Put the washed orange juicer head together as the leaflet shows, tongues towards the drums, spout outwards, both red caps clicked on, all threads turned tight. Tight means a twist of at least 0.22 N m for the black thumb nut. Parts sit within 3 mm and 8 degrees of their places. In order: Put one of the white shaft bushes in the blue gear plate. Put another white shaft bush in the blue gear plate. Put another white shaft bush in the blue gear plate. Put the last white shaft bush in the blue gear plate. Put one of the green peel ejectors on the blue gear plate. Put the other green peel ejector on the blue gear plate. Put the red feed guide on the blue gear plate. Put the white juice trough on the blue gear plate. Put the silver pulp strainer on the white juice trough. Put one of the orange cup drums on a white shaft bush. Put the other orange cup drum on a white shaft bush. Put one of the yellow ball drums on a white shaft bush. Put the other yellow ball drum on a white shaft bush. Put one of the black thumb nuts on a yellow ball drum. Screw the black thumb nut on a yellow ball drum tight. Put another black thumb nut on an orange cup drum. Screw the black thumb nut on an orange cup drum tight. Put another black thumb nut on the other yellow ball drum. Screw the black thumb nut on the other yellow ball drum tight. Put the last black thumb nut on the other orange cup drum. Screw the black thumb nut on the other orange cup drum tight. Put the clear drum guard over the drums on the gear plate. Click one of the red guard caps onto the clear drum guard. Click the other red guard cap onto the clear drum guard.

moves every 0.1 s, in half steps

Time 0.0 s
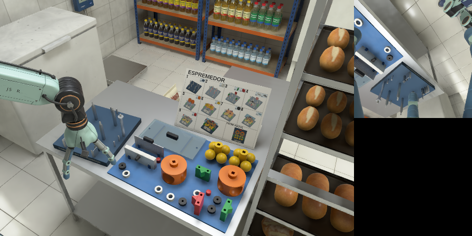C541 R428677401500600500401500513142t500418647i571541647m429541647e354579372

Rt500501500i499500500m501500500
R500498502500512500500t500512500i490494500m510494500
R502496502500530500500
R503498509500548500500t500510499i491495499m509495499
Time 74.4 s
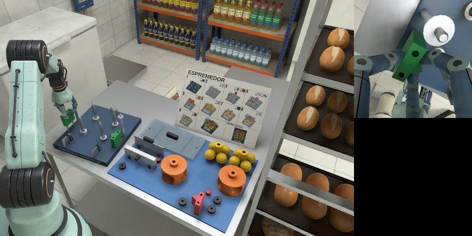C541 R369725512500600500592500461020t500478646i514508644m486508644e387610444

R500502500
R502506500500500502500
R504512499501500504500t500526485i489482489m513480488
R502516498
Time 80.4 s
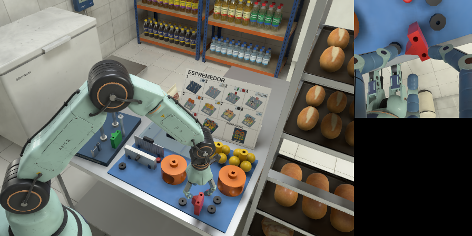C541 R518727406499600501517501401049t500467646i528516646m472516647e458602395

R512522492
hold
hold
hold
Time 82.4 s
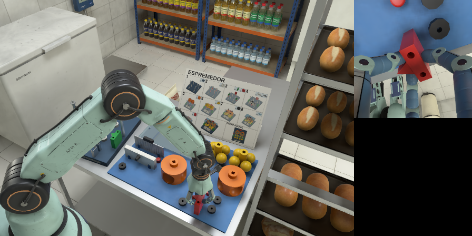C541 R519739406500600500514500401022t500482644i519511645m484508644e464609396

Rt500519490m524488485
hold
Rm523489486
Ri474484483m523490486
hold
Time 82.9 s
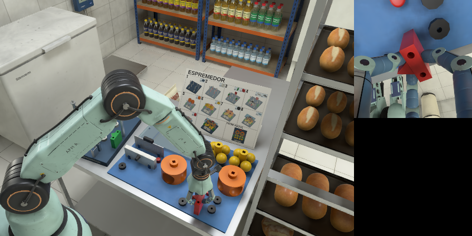C541 R519739406500600500514500401021t500483644i518510645m484507644e464609396

R498494500500498500500
R497472504500492500500
R495446507500486500500i473484482m524490486
R482426523500476502500
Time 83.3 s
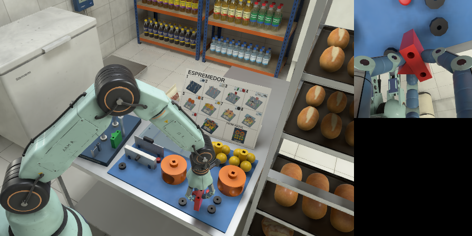C541 R518731407500600500522500402021t500483644i518510645m484508644e461605396

R469420539500470502500
R458426556500470500500
R450434566500472500500
R445442572500474500500
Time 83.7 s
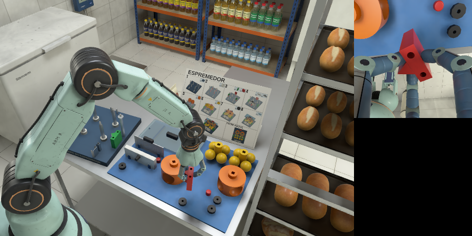C541 R508715420500600500543500410021t500483644i519510645m484508644e448595398

R442448577500474502500
R442456579500476502500
R437460581500478502500i473483482m524491486
R437466581500480502500
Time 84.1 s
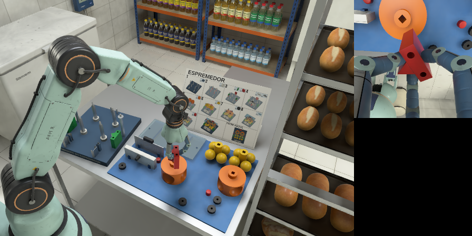C541 R494705437500600499559500419021t500483644i519510645m485508644e437589402

R437468583502480500500
R437472584502480500500
R434474586500480502500
R434478586500480502500
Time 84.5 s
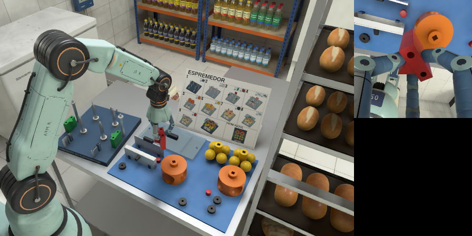C541 R480699456500600499570499429021t500483644i519510645m485508644e429587407

R437482584502480500500
R434484586502480500500
R434486586502482502500
R434488588502482502500
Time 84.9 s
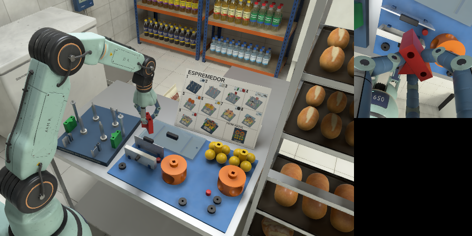C541 R466696475500600499580500440021t500483644i519510645m485508644e424588413

R434490588502482500500t501518490i472484481m524492487
R434492586500480500500
R434496586500480502500
R434500588502480502500
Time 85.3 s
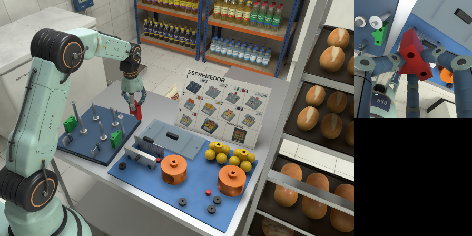C541 R451695494500600499588500453021t500483644i519510645m485508644e421593422

R436502586502480500500
R434506586502480500500
R434510586502480500500
R434514586502478500500
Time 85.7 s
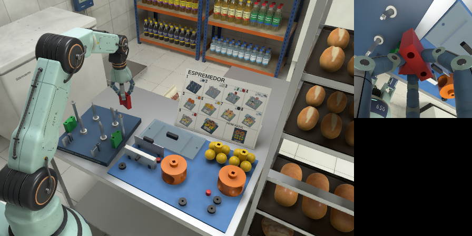C541 R437696513500600499594500467021t500483644i519510645m485508644e417601434

R434518586502476500500
R437526584502474500500
R439534581502472500500
R442548577500470502500
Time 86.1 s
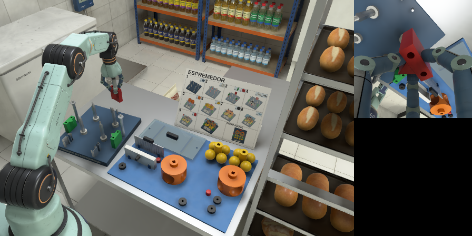C541 R423703532500600499599500487021t500483644i519510645m485508644e411616447

R448558568500468502500
R461570552502466500500
R476574534504470501500
R487564518502480500500t501517491i471484480m523492487
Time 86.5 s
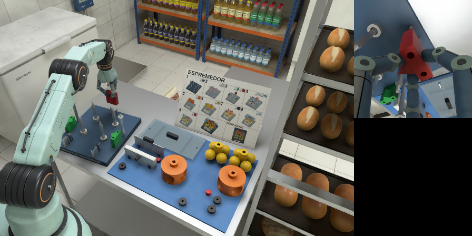C541 R415718542500600499599501510021t500483644i519510645m485508644e407634458

R497546506502490500500
R500522500
R500506498
hold
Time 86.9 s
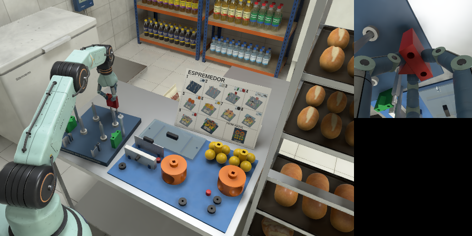C541 R415722542500600500599501513021t500483644i519510645m485508644e407637459

hold
R500506498500500498500
R501514496501500496500
R500516498
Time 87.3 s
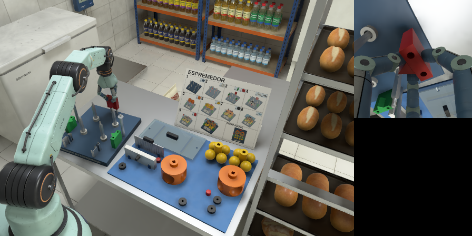C541 R415724542501600500599499513021t500483644i519510645m485508644e407637458

R500518500t501517491m522492487
R502526500t501517491
R502532498t501515493i474486483m520494490
R500534500t501511495i477488487m515497493
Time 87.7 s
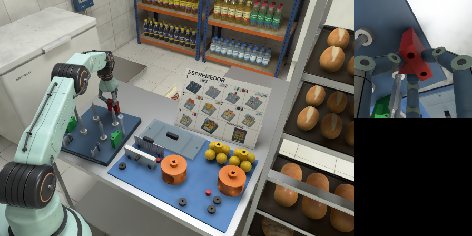C541 R415731541501600500599499513021t500483644i519510645m485508644e407639459

R500532500t501509496i480489489m512498495
R500520500t501507497i483491491m510500497
Rt501505498i485492492m508501498
Rt501504498i486492493m507502498
Rt501503498i487493493m506502498
R500502500t501502499i491495496m504501499
Rt500501500i497498499m502501500
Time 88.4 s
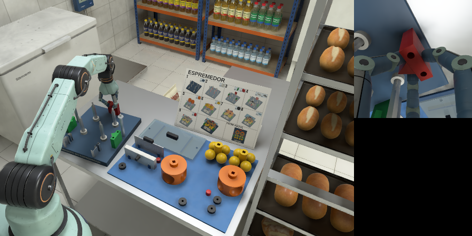C541 R415734541501600500599499513024t500482645i520511646m484509645e407642460

Rt500499500i501500500m499501500
Rt500497500i502501500m497502500
Rt500495500i504502500m496503500
Rt500492501i505503500m493504501
Rt500493501
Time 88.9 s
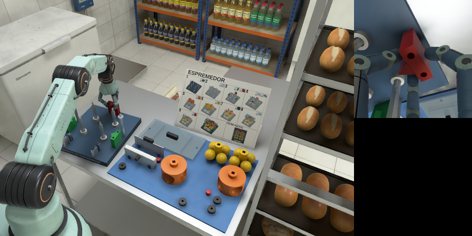C541 R415734542501600500599499513036t500475645i525513646m478512646e407642460

Rt500496501i501501501
R500496500t500498501m498501501
R500476500
R503452496t500494500i504503500m494504500
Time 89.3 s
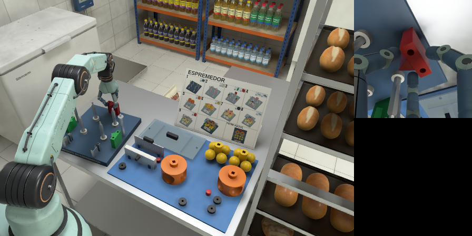C541 R415730542501600500599499513041t500472646i525514647m475514647e407640460

R509432481502502500500t500494500
R518422465502504500500m496503500
R528426446500504500500
R536436431
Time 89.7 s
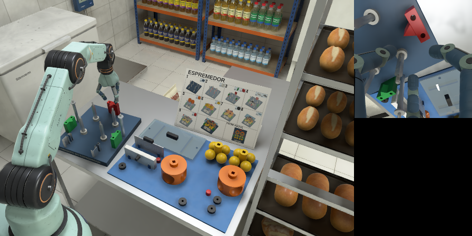C541 R420715532501600502599498511052t500466646i530517647m471517646e409623452

R542450420498504500500
R543462416
R546470412500504500500
R546476409
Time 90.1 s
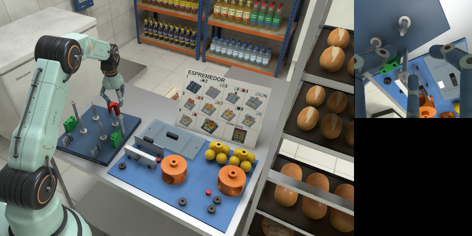C541 R430706513502600503600498508052t500466646i530517647m471517646e413605438

R546486409498502500500
R548494409498502500500
R548502409498504500500
R548508411
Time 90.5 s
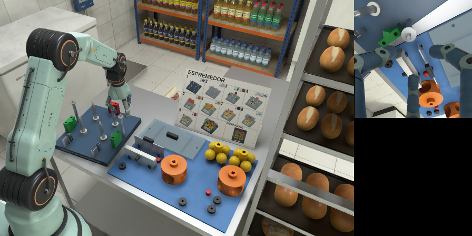C541 R440706493502600502600498506052t500466646i530517647m471517646e416594425

R548516411498504500500
R546524412
R543538414500504500500
R542548420
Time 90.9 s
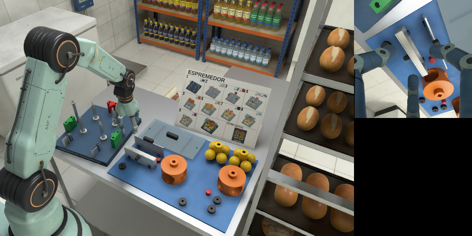C541 R450712474501600503600499504052t500466646i530517647m471517646e420589417

R539564430500502500500
R530576442498504500500
R521580461498504500500
R512578478
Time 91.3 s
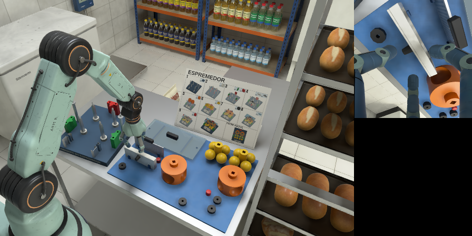C541 R456729463501600502600499501052t500466646i530517647m471517646e427593419

R504562489500502498500
R501544496
R500522500
hold
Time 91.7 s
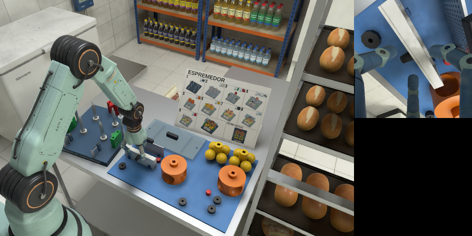C541 R456737462502600503600498501052t500466646i530517647m471517646e430599424

hold
hold
R500522500
R500544500t500506500i495497500m505497500
R500548500t500512500i490494500m510494500
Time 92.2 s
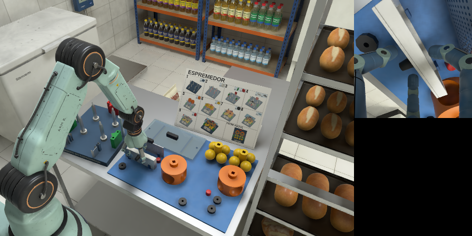C541 R456743462502600502600498501047t500469646i527516647m473516647e432602427

R500536500t500512500i490494500m510494500
R498520500t500512500i489494500m510494500
Rt500503499i495497498m505497498
R500502500t500511495i486492493m514492493
